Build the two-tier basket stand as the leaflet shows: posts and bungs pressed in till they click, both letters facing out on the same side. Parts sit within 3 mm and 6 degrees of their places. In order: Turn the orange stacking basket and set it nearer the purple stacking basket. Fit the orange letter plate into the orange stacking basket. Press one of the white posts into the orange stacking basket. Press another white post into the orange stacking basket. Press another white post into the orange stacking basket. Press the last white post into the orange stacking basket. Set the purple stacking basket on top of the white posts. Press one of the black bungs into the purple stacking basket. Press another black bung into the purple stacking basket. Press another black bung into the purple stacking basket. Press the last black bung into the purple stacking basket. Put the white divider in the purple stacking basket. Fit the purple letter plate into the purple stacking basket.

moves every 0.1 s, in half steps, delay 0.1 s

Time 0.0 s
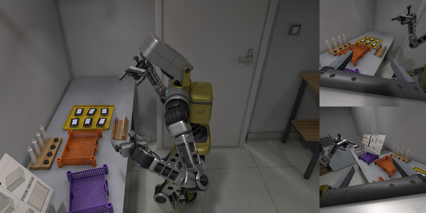C534 R451690593457515411410495543110e512743634 L458701477454527584589514544110e540730439

hold
R500494500 L500494500
R500482500e500482500 L500482500e500482500
R500466500e502464499 L500466500e501464502
R500454500e498454501 L500454500e500456500
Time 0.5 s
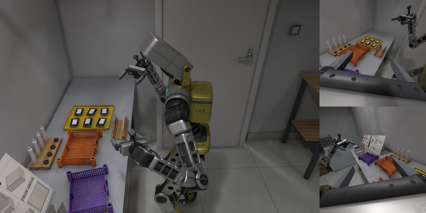C534 R451686593457515411410495543110e511741635 L458697477454527584589514544110e540729439

R500450500e494454505 L500450500e496456495
R500454500e495456504 L500452500e498458497
R500460500e500460500 L500460500e500460500
R500466500e505464496 L500468500e504462505
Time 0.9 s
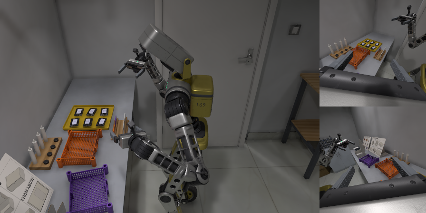C534 R451676593457515411410495543110e510731635 L458687477454527584589514544110e539719438

R500480500e510474493 L500480500e506472508
hold
R500500500
hold
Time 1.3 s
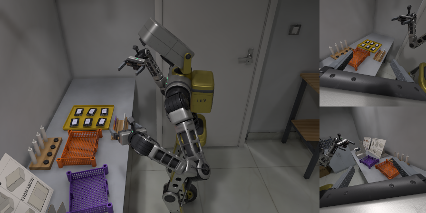C534 R451673593457515411410495543110e512726634 L459684477454527584589514544110e540713440

hold
hold
B500500502
B499500508
B497500518
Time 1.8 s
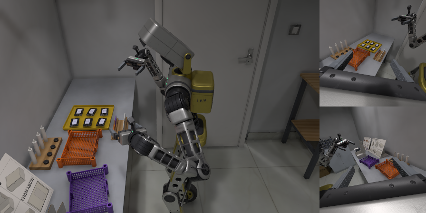C534 R451672593457515411410495542110e512726634 L459683477454527584589514544110e540713439

B495500527
L502500499 B494500536
L502500499 B493500544
R499500498 B491499551
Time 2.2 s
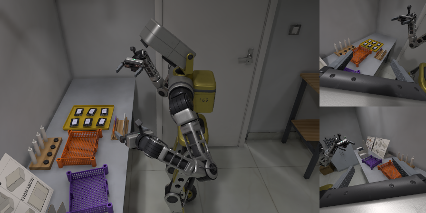C534 R449672586464515408407495535110e506726632 L466683470447527580585514551110e550713440

B490499558
B489499564
B489500569
L502500499 B488500573
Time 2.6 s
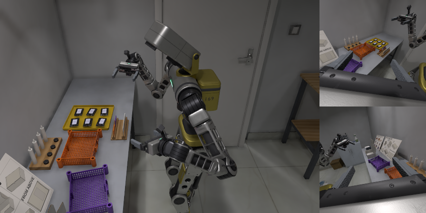C534 R447672570481515403402495518110e495726625 L484683459434527570575514565110e572713444

B487499577
B487499579
B487499580
R499500498 B487499579
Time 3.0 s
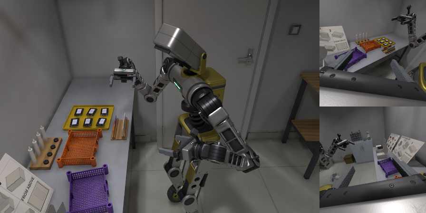C534 R449672548504515401400495495110e483726613 L511683449419527553557514581110e600713455

B487499578
B487499576
B488499572
B489499568
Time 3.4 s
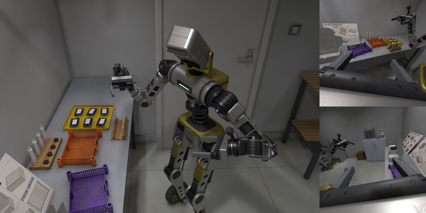C534 R456672527528515405404495471110e474726598 L540683446409527532536514592110e625713473

B490499563
B490500557
R500500503 B492500549
L497500500 B493500541
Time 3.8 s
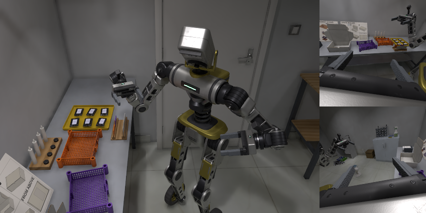C534 R466672511546515412412495453110e469726585 L564683448405527513518514597110e642713491

B494500533
B496500525
B498500516
R498500501 B499500507
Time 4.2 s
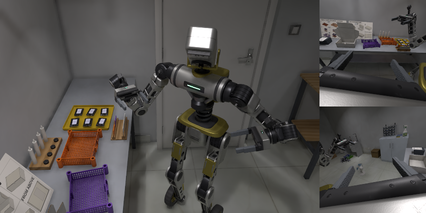C534 R473672504555515418417495444110e467726577 L577683451404527503507514599110e650713503

R498500501
hold
hold
hold
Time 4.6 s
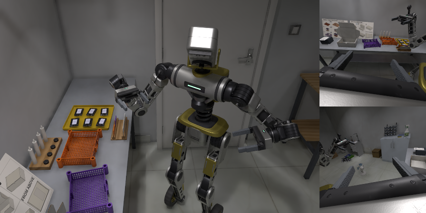C534 R473672503556515418418495443110e467726576 L578683452404527502506514599110e651713504

R481514509505512496489
R463530517511524495475
R453538524512530493500
R450540524514532492487
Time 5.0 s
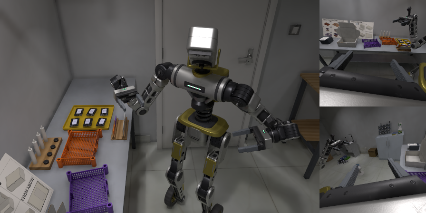C534 R468677506547518413412500453085e469727581 L578683452404527502506514599110e651713504

R449542525514534492500
R449542525514534492488
R450540527514534492500e532508526
R450540527514534492492
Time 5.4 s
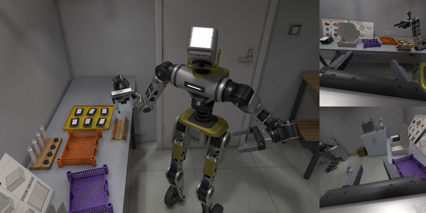C534 R456686511524525406403510477060e476729590 L578683452404527502506514599110e651713504

R450542527514532492500
R448542528514532492493
R448542528514534492500
R450542529516534491496
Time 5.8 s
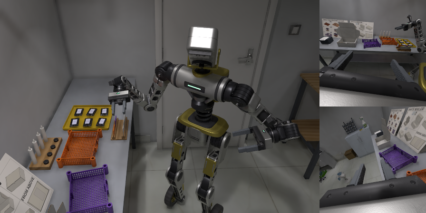C534 R445695518502534406401517504045e483730595 L578683452404527502506514599110e651713504

R450542529516534491500
R450542529514534492500
R450542529514534492500e518504504
R451542531514534492500e513504501
